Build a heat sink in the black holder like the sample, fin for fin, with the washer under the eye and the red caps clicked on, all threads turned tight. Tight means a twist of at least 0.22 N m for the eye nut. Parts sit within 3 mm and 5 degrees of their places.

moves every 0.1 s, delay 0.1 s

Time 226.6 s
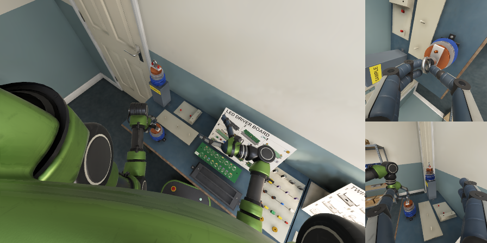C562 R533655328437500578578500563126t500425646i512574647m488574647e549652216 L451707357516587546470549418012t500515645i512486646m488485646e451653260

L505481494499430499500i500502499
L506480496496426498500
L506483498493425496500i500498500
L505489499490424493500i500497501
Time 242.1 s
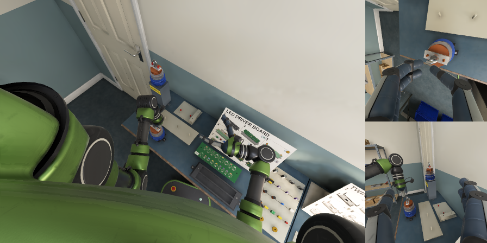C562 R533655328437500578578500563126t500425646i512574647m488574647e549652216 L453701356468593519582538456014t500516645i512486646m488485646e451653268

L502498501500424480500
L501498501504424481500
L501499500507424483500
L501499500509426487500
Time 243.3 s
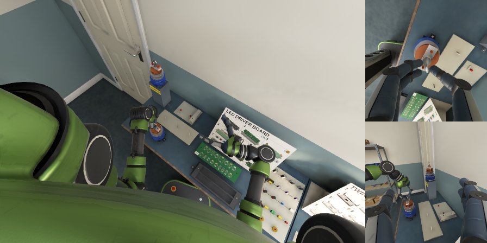C562 R533655328437500578578500563126t500425646i512574647m488574647e549652216 L454707357500600499530501596014t500516645i512485647m488485646e451653255

L499502498495550504500
L499500497493563507500
L500499497492570510500
L500500497492574513500t500499500
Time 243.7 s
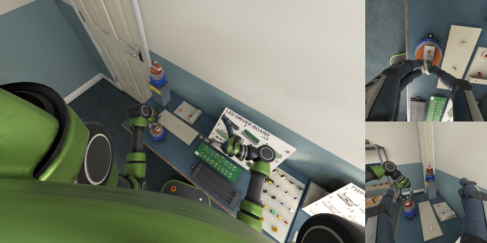C562 R533655328437500578578500563126t500425646i512574647m488574647e549652216 L454708357494600495566507574015t500517645i512485647m488485646e451653260

L500499497494575516500
L500499496497576518500
L499499495500576519500t500498500i500501499
L498500495504575518500
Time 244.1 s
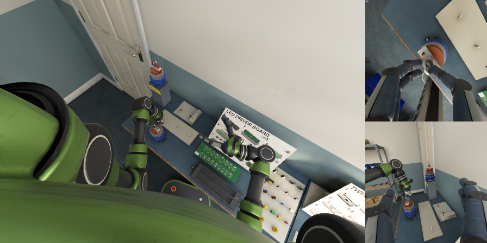C562 R533655328437500578578500563126t500425646i512574647m488574647e549652216 L453708356475597501597525506016t500518646i512484647m488485646e451653268

L497500495506575516500t500497500i500502499
L496500496508575513500
L495499497509576509500
L494499498508576506500i500503499
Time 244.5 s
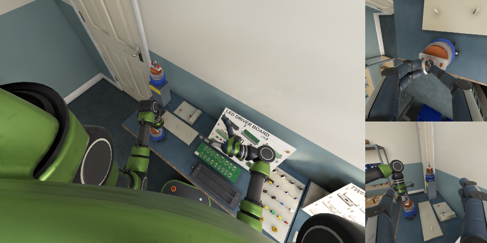C562 R533655328437500578578500563126t500425646i512574647m488574647e549652216 L452708356470591530567542439015t500517646i512484647m488485646e450653264

L494499500506576503500t500498499
L495499502502574502500
L495499503499571501500i500503499
L496499503497558502500
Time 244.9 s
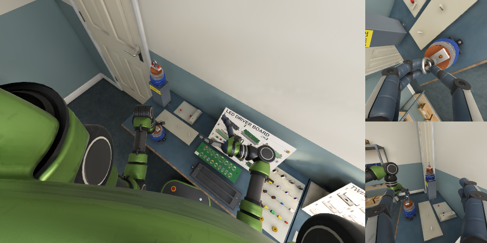C562 R533655328437500578578500563126t500425646i512574647m488574647e549652217 L451708357499587550503550414015t500516646i512484647m488485646e451653258

L498499502497544502500t500498499i500504499
L499500500498527501500
hold
hold
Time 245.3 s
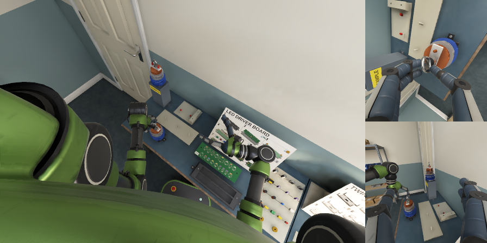C562 R533655328437500578578500563126t500425646i512574647m488574647e549652216 L451708358523588542457548423014t500516645i512484647m488485646e451653262

L500499498
Li500505498
Lt500499500
L500499499500499500500
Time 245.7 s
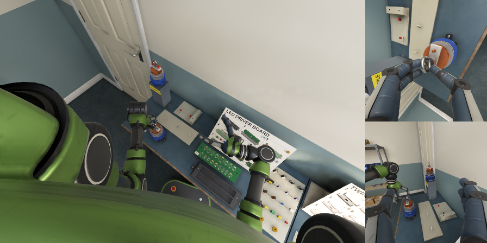C562 R533655328437500578578500563126t500425646i512574647m488574647e549652216 L451708358525588540454547425014t500515645i512484647m488485646e451653262

L500500498501493500500
L501499496502484500500t500500499
L502496495503467499500t500500499
L503492494503451499500i500505499
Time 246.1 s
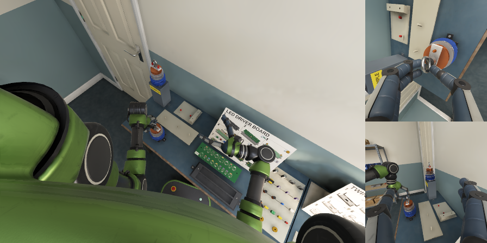C562 R533655328437500578578500563126t500425646i512574647m488574647e549652216 L451708357522588542458548423014t500515645i512485646m488485646e451653261

L505486494502437499500t500500501
L505481495499430499500t500501501i500503499
L506481496496426498500
L506483498493424496500i500498500
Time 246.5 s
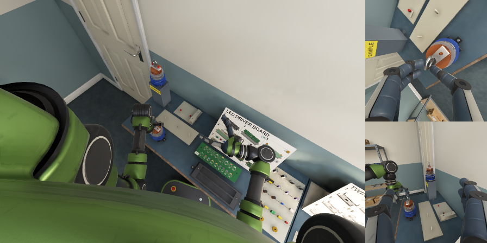C562 R533655328437500578578500563126t500425646i512574647m488574647e549652216 L452705357496587550506550414012t500516645i512489646m488485646e450653258

L505489499490424493500i500496501
L505493500490424489500
L503497501491424485500
L503498501493424482500
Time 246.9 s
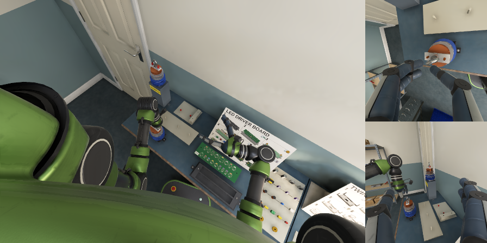C562 R533655328437500578578500563126t500425646i512574647m488574647e549652216 L453701356469591527570542442014t500516645i512486646m488485646e451653266

L502498501496424480500
L502498501500424479500
L501498501504424480500
L501499500507424483500
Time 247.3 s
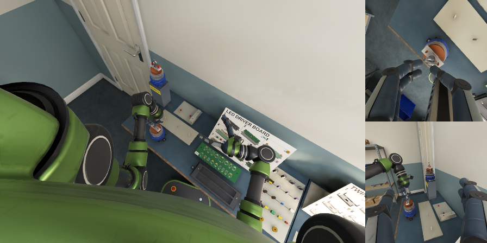C562 R533655328437500578578500563126t500425646i512574647m488574647e549652216 L454701356477597499597523511014t500516645i512485646m488485646e451653269

L501499500509426487500
L501500500509430490500
L501504501508443494500
L500510501506458497500
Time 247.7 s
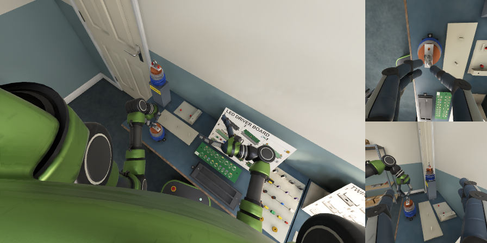C562 R533655328437500578578500563126t500425646i512574647m488574647e549652216 L454701357496600495562507578014t500516645i512485646m488485646e451653260

L500518500504475499500
L500522499
L500519499501502500500
L500512499500515501500
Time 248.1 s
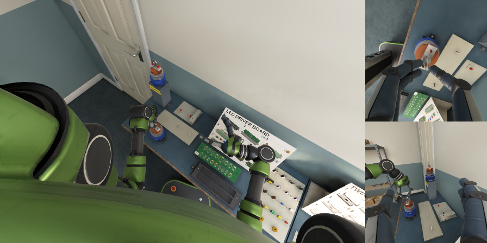C562 R533655328437500578578500563126t500425646i512574647m488574647e549652216 L454705357500600499529501596014t500516645i512485646m488485646e451653255

L500506498497534502500
L500502498494550504500
L500500497492563507500
L500499498492571510500
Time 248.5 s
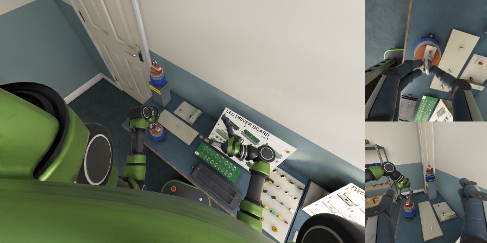C562 R533655328437500578578500563126t500425646i512574647m488574647e549652216 L454708357497600497553505585014t500516645i512485646m488485646e451653258

L500500497492574513500t500499500
L500499496494576516500
L499499496497576518500
L499499495500575519500t500498499i500501500
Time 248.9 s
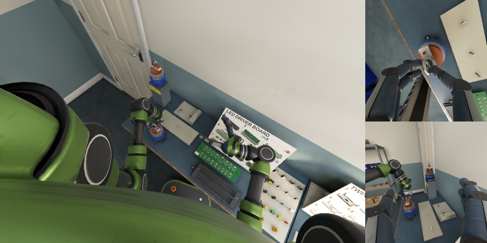C562 R533655328437500578578500563126t500425646i512574647m488574647e549652216 L454709356480598497595520525016t500517646i512484647m488485646e451653267

L498500495504575518500
L497500496506575516500t500497499i500502500
L496499496508575512500
L495499497509576509500
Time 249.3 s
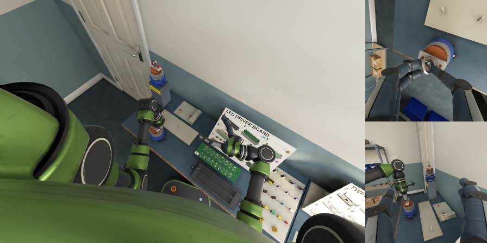C562 R533655328437500578578500563126t500425646i512574647m488574647e549652216 L452709356468592521579539453016t500517645i512483647m488485646e450653266

L494499498508576506500i500503499
L494499500506576503500
L495499502502574502500
L495499503499571501500t500497500i500504499
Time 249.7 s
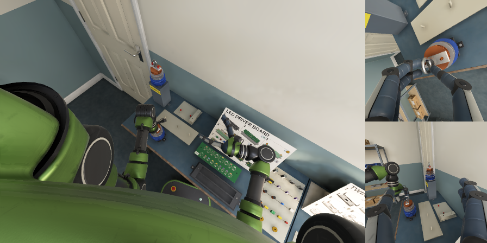C562 R533655328437500578578500563126t500425646i512574647m488574647e549652216 L451708357489587548520549415015t500517645i512484647m488485646e450653258

L496499503497559502500
L498500502497544502500i500504498
L499500500498527501500i500505498
hold
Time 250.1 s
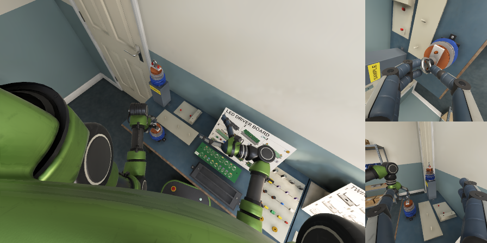C562 R533655328437500578578500563126t500425646i512574647m488574647e549652216 L451708358520588544463548421015t500516646i512483648m488485646e451653261

Li500506498
hold
Lt500498499i500507497
hold
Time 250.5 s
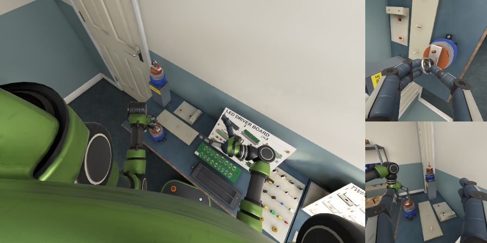C562 R533655328437500578578500563126t500425646i512574647m488574647e549652216 L451708358525588540454547425015t500516646i512483647m488485646e451653262

L500499499500499500500i500507497
L499499498501493500500i500507497
L500499497502483499500
L501496495503466499500i500507498
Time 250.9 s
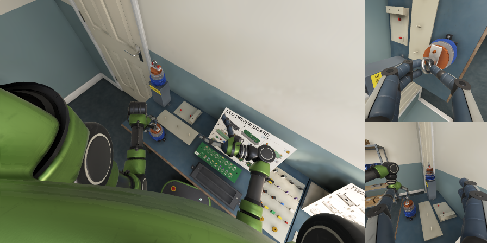C562 R533655328437500578578500563126t500425646i512574647m488574647e549652216 L451708358524588540455547424015t500516646i512484647m488485646e451653262

L503492494503450499500i500507498
L505485494502437499500
L505481494499430499500i500504499
L506481496495426498500t500501500i500502499
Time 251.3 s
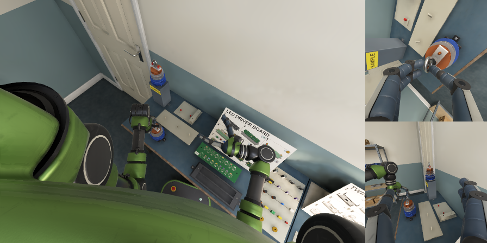C562 R533655328437500578578500563126t500425646i512574647m488574647e549652216 L452706357505587550491550414011t500515645i512488645m488485646e451653258

L506483498492424496500i500498500
L505489499490423493500i500495501
L504494500490423489500t500501500i500495502
L503497501491423485500
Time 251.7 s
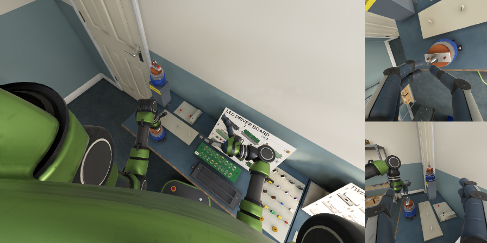C562 R533655328437500578578500563126t500425646i512574647m488574647e549652216 L452701357472590535557545431012t500515645i512488645m488485646e450653264

L503498501493423482500
L503498501497423480500
L502498501500423479500
L501499500504423480500
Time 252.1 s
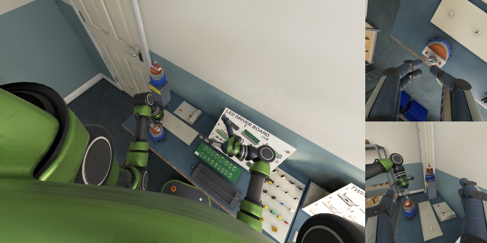C562 R533655328437500578578500563126t500425646i512574647m488574647e549652216 L453701356472596503596528494014t500516645i512485647m488485646e451653270

L501499501507424483500
L501499500509426487500
L501500501510430491500
L501504500509442495500
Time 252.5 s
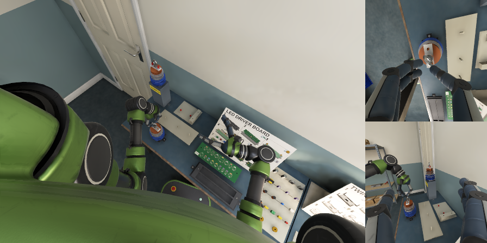C562 R533655328437500578578500563126t500425646i512574647m488574647e549652216 L454701357493600494573510567014t500516645i512485647m488485646e451653263

L501510501507457497500
L501518500504474499500
L500523499
L499520499
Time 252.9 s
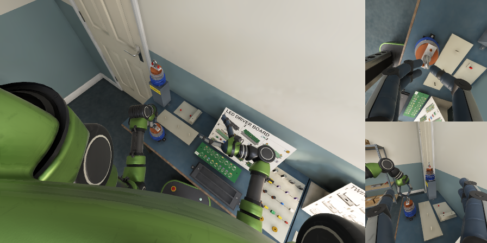C562 R533655328437500578578500563126t500425646i512574647m488574647e549652217 L454703358500600499529501596014t500516645i512485647m488485646e451653255

L499512499
hold
hold
hold
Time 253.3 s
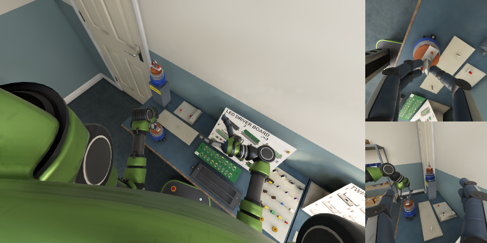C562 R533655328437500578578500563126t500425646i512574647m488574647e549652216 L454708357500600499525501597014t500516645i512485647m488485646e451653254

hold
Li500501500
Lt500494498i500505498m500505498
Lt500497500i500503500m500503500
Lt500495499i500504499m500504499
Lt500488494i500510496m500509496
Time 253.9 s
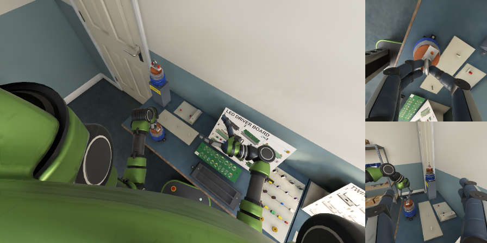C562 R533655328437500578578500563126t500425646i512574647m488574647e549652216 L454709357500600500525501597008t500513644i512488646m488488646e451653254

Lt500480489i500516493m500516493
Lt500487493i500511495m500509496
Lt500491496i500509496m500506498
Lt500489495i500509496m500507497
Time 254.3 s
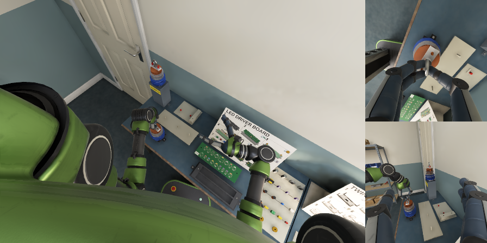C562 R533655328437500578578500563126t500425646i512574647m488574647e549652216 L454709357500600499525501597000t500508642i512493644m488493643e451653254

Lt500487494i500510496m500509497
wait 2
Lt500488495
Lt500489495i500509496m500508497
Lt500490496i500508497m500507497
Lt500492497i500507498m500506498
Lt500493497i500506498m500505498
L500497499t500494497i500505498m500504498
Lt500495498i500504498m500503499
Lt500496498i500503498
Lm500502499
Lt500499500i500501500m500501500
hold
Lt500498499i500503499
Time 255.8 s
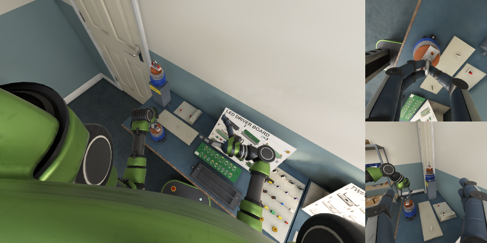C562 R533655328437500578578500563126t500425646i512574647m488574647e549652216 L454708357500600499525501597002t500510644i512491646m488492645e451653254

Lt500497499m500503499
Lt500498499i500503499m500502499
L500498499500503500500i500502500
L500498499500507500500m500501500
L500498499499515500500t500499500
L500499498498524501500i500502499
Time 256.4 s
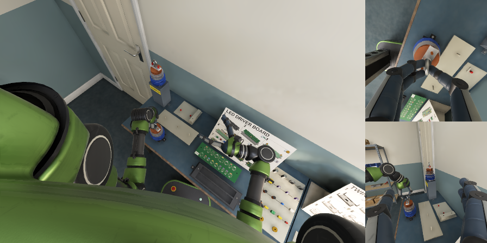C562 R533655328437500578578500563126t500425646i512574647m488574647e549652216 L454708357500600499528501596002t500511645i512491647m488492645e451653254

L500499498497534502500t500499500i500502499
L500499498496542503500m500499501
L500499498494549505500i500503499m500498501
L500499498493552506500t500499500i500502499
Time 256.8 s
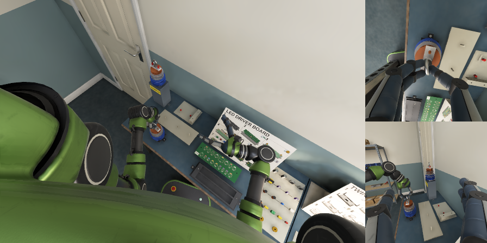C562 R533655328437500578578500563126t500425646i512574647m488574647e549652216 L454708357496600496559505581004t500512645i512489647m488492646e451653258

L500499497493554508500m500498500
L500499497494555510500i500502499
L500500496495555512500t500499499
L500500496497555513500
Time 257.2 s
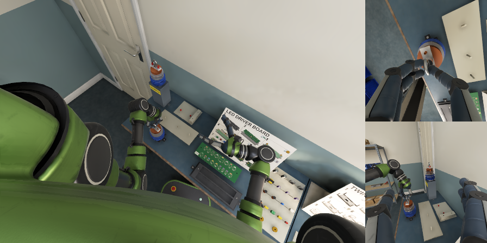C562 R533655328437500578578500563126t500425646i512574647m488574647e549652216 L454708356484599495592516536007t500513646i512487647m488490646e451653266

L500500496499555514500t500497499i500506498m500501500
L499500496500555514500t500494498i500509497m500503499
L499501496502555513500t500491497i500513495m500505498
L498500496504555512500t500491496i500512495
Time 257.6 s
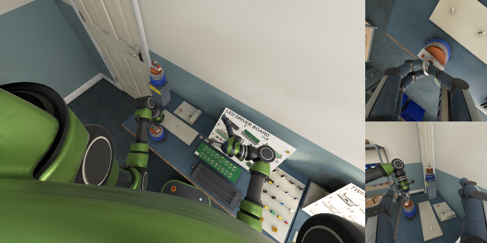C562 R533655328437500578578500563126t500425646i512574647m488574647e549652216 L453708356470595508593531480007t500512645i512485648m488491645e451653269

L498500496506555511500t500493497i500511496
L497499497507555510500m500501500
L496499498507555508500
L495500498506555506500t500491497i500513496m500502500
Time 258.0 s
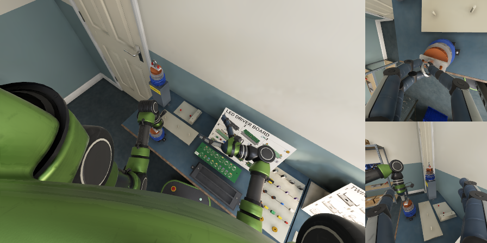C562 R533655328437500578578500563126t500425646i512574647m488574647e549652216 L452708356470590531564543436002t500509644i512488647m488494645e450653265

L496500498505554504500t500497499i500506498m500501500
L496499499505552502500t500500501i500501500m500500501
L496499500503547501500t500502501i500498500m500499500
L496499500502540501500t500502501i500497501m500499500
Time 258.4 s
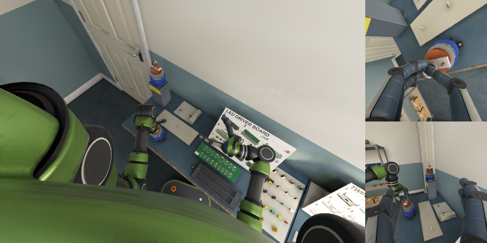C562 R533655328437500578578500563126t500425646i512574647m488574647e549652216 L452708357490587548519549415000t500506643i512495645m488493646e450653259

L497499501501530501500t500502501m500498500
L498499500500521501500t500503501i500498501
L499500500i500498501m500498501
hold
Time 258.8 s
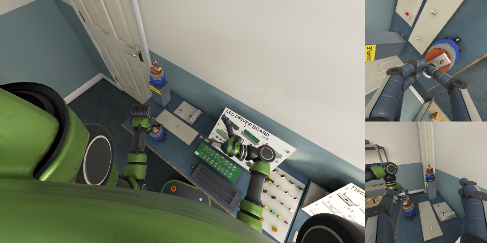C562 R533655328437500578578500563126t500425646i512574647m488574647e549652216 L451708357505587550491550414000t500508644i512492646m488492646e451653258

L499500499500503500500t500503501
Li500499500
Lm500498500
hold
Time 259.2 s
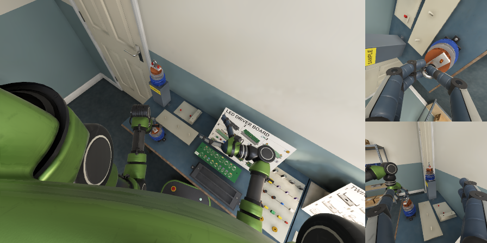C562 R533655328437500578578500563126t500425646i512574647m488574647e549652216 L451708357507587549488550414000t500508644i512491646m488492646e451653258

L500500500501499500500i500499500
L500500499501493500500t500507502i500496500m500494501
L501500499501485500500t500514502i500489500m500488501
L501501498500478500500t500518502i500485501m500485501
L501501498499474500500t500518501i500487500m500488500
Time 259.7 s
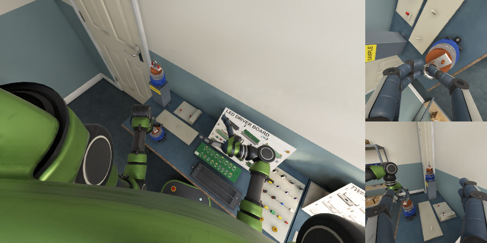C562 R533655328437500578578500563126t500425646i512574647m488574647e549652216 L451707357502586550496550414011t500512644i512484646m488484647e451653258

L501500498499476500500t500517502
L500496499499481500500t500516502
L500488499500487499500t500512502i500499500
L501479499500491499500t500502501
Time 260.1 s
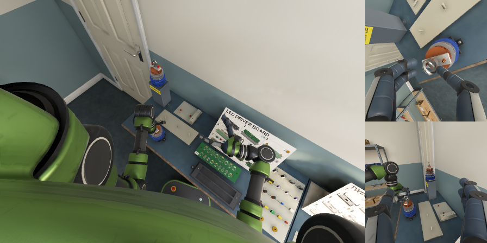C562 R533655328437500578578500563126t500425646i512574647m488574647e549652216 L451707356490587549516550415039t500531645i512474646m488475647e450653258

L502476498501489500500t500496500
L502478498502482500500t500495500
L503484498500467499500t500496500
L504491499496452497500
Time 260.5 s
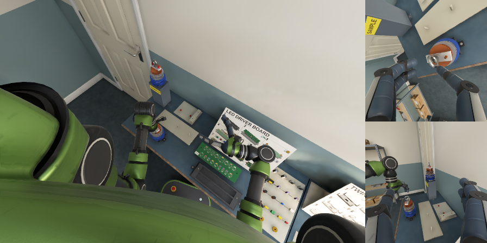C562 R533655328437500578578500563126t500425646i512574647m488574647e549652216 L452701356484586548528550418037t500529646i512474646m488474647e450653259

L504496501493440494500
L504499502490432490500
L503500502490428486500
L503499501492427482500
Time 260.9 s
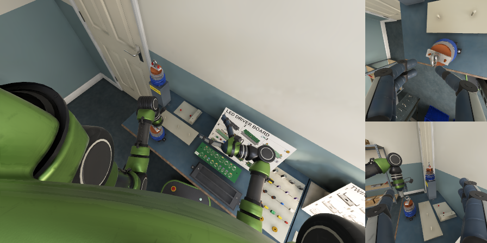C562 R533655328437500578578500563126t500425646i512574647m488574647e549652216 L453699357466591526574543448036t500527646i512474646m488474647e450653265

L502498500496426480500
L501498499499427479500
L501498500503428480500
L501499500505433482500
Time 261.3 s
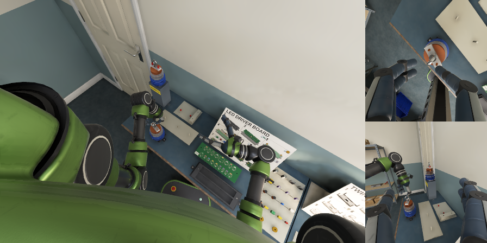C562 R533655328437500578578500563126t500425646i512574647m488574647e549652216 L453699356477597498596523516036t500527646i512474646m488474647e451653270

L502499500506445487500
L501499500506459491500
L498498501506475492500
L496497502507487492500
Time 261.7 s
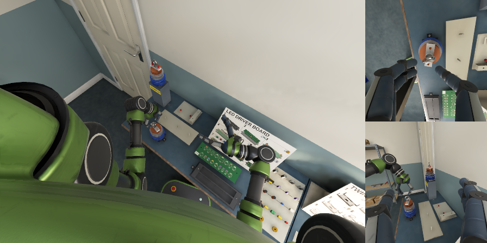C562 R533655328437500578578500563126t500425646i512574647m488574647e549652216 L454699357493600494574509567036t500527646i512474646m488474647e451653264

L495498502506495494500
hold
L498499500
hold
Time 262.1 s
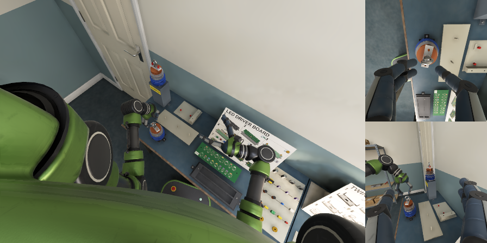C562 R533655328437500578578500563126t500425646i512574647m488574647e549652216 L453699358500600500569500573036t500527646i512474646m488474647e452653260

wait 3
L500500499
L500501498
hold
hold
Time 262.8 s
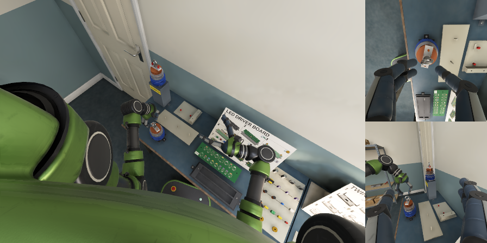C562 R533655328437500578578500563126t500425646i512574647m488574647e549652216 L453699358500600500569500573036t500527646i512474646m488474647e452653260

hold
hold
L500500502497508504500
L501501504493518508500
L502501505492536513500
